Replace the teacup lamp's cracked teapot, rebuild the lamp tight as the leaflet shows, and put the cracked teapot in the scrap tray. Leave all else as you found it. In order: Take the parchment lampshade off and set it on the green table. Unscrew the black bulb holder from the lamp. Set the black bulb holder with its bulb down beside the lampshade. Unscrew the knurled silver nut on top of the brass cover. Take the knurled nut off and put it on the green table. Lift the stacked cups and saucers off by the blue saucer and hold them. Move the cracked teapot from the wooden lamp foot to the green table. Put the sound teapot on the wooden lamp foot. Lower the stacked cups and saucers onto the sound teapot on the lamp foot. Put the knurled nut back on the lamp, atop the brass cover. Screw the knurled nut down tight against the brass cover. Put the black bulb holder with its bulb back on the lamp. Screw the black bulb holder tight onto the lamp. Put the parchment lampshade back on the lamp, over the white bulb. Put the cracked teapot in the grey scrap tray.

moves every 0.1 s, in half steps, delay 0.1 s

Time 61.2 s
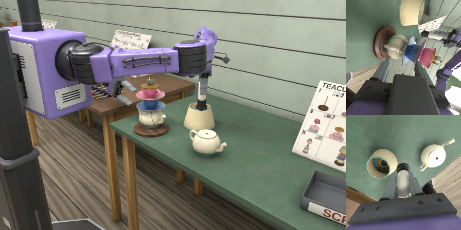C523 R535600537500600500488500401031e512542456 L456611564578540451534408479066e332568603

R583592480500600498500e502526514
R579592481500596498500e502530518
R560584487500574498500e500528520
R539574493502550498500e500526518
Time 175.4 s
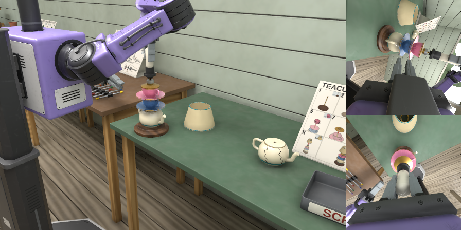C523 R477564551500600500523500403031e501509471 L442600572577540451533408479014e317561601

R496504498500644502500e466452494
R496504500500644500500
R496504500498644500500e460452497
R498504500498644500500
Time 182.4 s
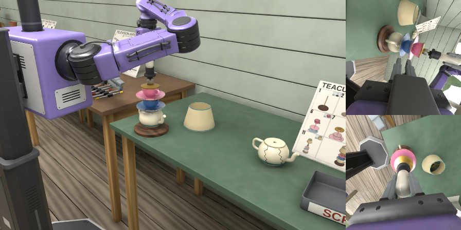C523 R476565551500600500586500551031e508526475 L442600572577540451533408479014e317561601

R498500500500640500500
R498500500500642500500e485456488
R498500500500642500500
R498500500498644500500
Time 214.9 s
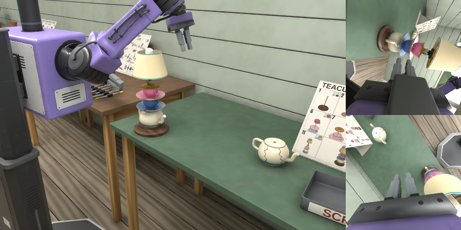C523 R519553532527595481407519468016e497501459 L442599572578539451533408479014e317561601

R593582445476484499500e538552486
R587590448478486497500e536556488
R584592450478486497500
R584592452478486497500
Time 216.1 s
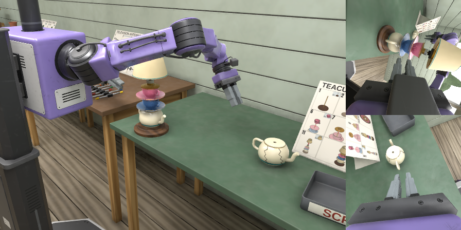C523 R565601505539580454420505440016e510529458 L442600572577540451534408479014e317561601

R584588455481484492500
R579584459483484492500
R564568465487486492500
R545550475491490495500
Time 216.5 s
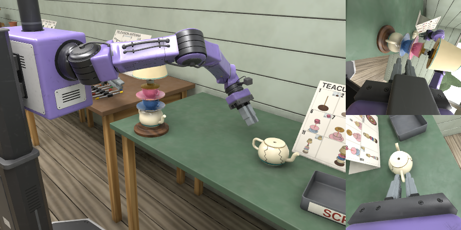C523 R579616497546573449426500433016e512537464 L442600572577540451534408479014e317561601

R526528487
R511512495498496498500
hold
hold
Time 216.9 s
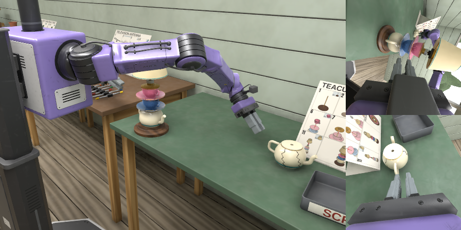C523 R583619495549571449428500431016e512539465 L442600572577540451533408479014e317561601

hold
R514506498500500500518
R533512496
R557520491e499536526
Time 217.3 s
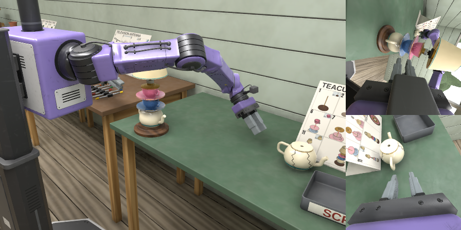C523 R585620495549571449428500431034e512540466 L442600572577540451533408479014e317561601

R574528489500498500500
R570540484
R554548482
R536552482
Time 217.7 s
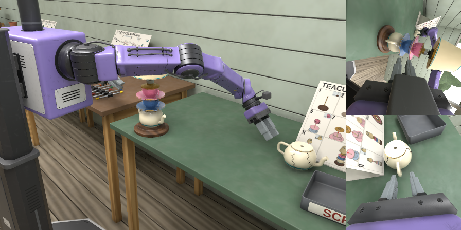C523 R598628492549571449428499431034e511550474 L442600572577540451534408479014e317561601

R526550483
R520548484
R516540486
R509526491
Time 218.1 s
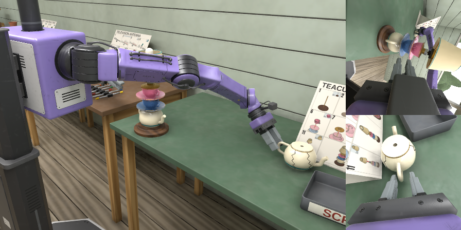C523 R601636489549571449428500430034e509560479 L442600572577540451534408479014e317561601

hold
hold
R500500500
hold
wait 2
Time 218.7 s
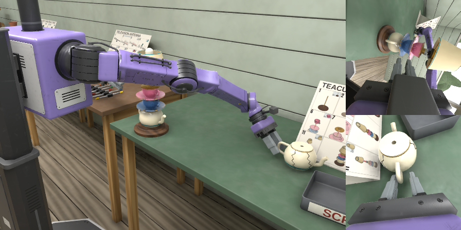C523 R601637489549571449428500430034e508562480 L442600572577540451533408479014e317561601

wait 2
R500498500e505496489 L500498500e498504500
Re510496485 Le496508500
R500498500e510496481 Le496514502
Re510498481 Le496518502
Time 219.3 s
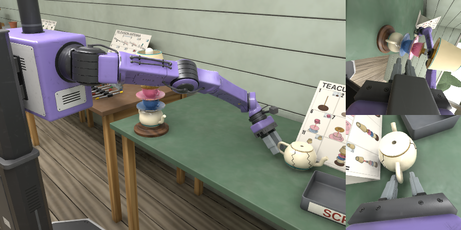C523 R601637489549571449428500430034e509561478 L442599572577540451534408479014e317563602

Re509504479 L500498500e494522501
R500498500500500500500e509508477 Le496526502
Re509510479 Le496528502
Re507512479 Le498530500
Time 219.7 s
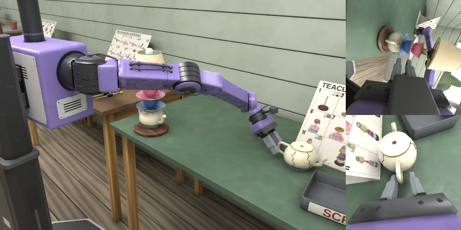C523 R601637489550571450429500430034e511562474 L442599572577540451534408479014e316567602

R500500500e504514482 Le496528500
Re504514484 L500500500e498524500
Re503514488 Le498524502
R500502500 L500502500
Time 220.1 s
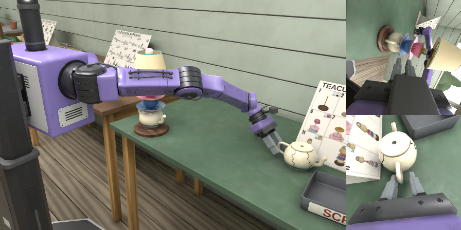C523 R601637489550571450429500430034e512565471 L442599572577540451534408479014e316572602

Re503510492 Le500514500
Re500504496 Le500506500
hold
R500500500
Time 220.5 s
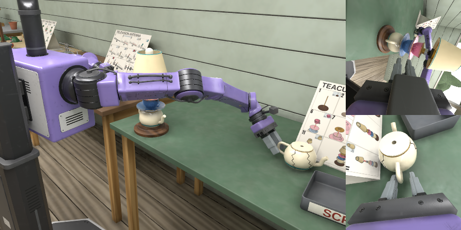C523 R601637489549571450429500430034e512566470 L442600572577540451534408479014e316573602

hold
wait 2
R506500499
R510500497
R515500496
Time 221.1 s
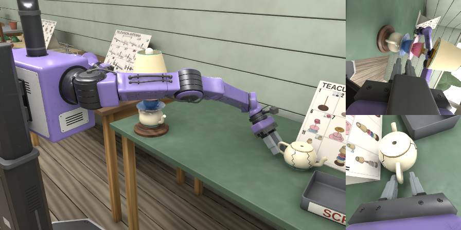C523 R602637489549571450429500430034e512567471 L442600572577540451533408479014e316573602

R515500494500502500500
R511498495
hold
hold
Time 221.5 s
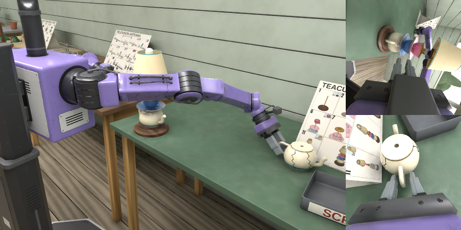C523 R604637488549571449428500431034e511568473 L442600572577540451534408479014e316573602

hold
R500500500500500498465
hold
hold
hold
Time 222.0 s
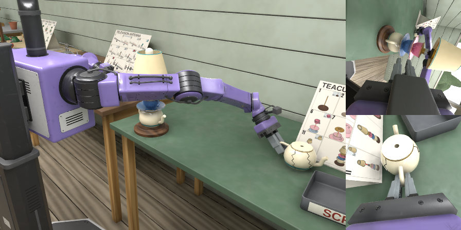C523 R604637488549571449428500431013e511568473 L442600572577540451534408479014e316573602

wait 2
R500494500
R500482500
R500462500
R500436498
R498418500
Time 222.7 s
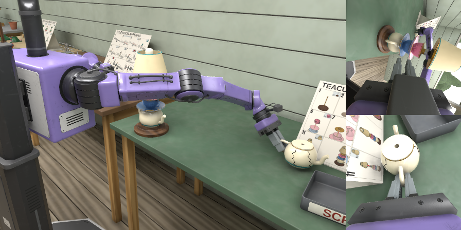C523 R605632488549571450428501431013e512565471 L443600572577540451534408479014e316573602

R498412500
R498422500
R500440498498500500500
R500462500e499492492
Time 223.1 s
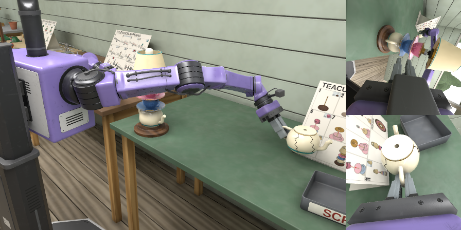C523 R604618488549571450428501431013e512558467 L442600572577540451534408479014e316573602

R500478500
hold
hold
hold
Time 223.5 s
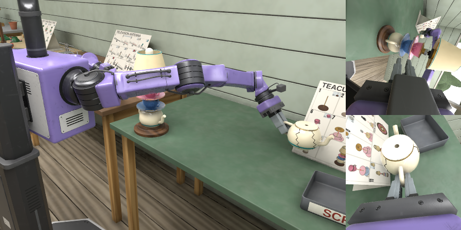C523 R604616488549571450428500431013e512558467 L443600572577540451534408479014e316574602

R502496482498496498500
R507496461498490498500
R513496425498484498500
R516494399498478498500
R516494379498474498500
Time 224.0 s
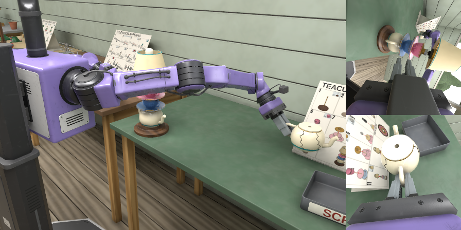C523 R606615479553571453433500425013e511556453 L443600572577540451534408479014e316574602

R517494375500474500500
R517496373500474500500
R517496373498474498500
R517496373498472498500
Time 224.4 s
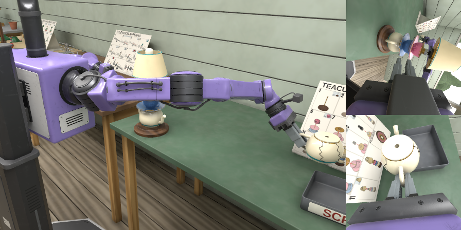C523 R609615456560571463447500415013e506562430 L443600572577540451534408479014e316574602

R517494373498472498500
R517494375498474498500e458564433
R516494381498474498500
R514494401498480498500
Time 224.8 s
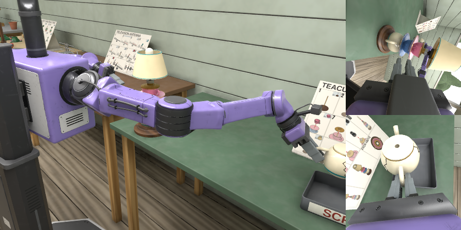C523 R613614431566571476465500406013e498574416 L443600572577540451534408479014e316574602

R508494428498486498500
R504494462498492498500
hold
hold
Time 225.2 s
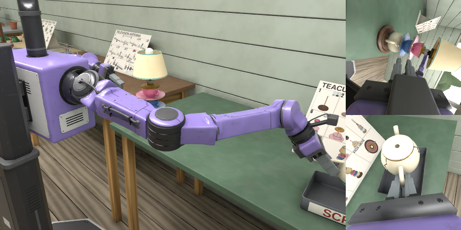C523 R614614422568571480472500404013e495577414 L443600572577540451534408479014e316574602

hold
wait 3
R500494502
hold
hold
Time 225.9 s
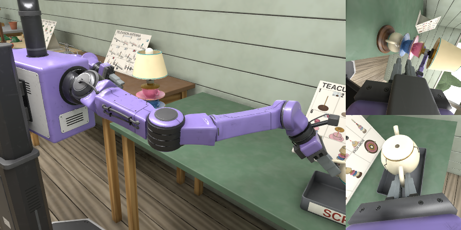C523 R614614422568571480472500404013e495576414 L443600572577540451534408479014e316574602

hold
R500510502
R500524502
R498542502
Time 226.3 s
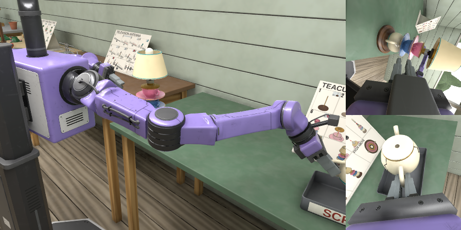C523 R614616422568571480472500404013e495576414 L442600572577540451534408479014e316574602

R498554502500500496500
R498562502
R500562502
R500556502
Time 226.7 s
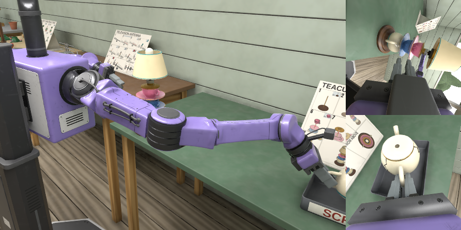C523 R614627422568570480472501404013e496576414 L443600572577540451534408479014e316574602

R498550500
R498538500
R500524500
R500512500
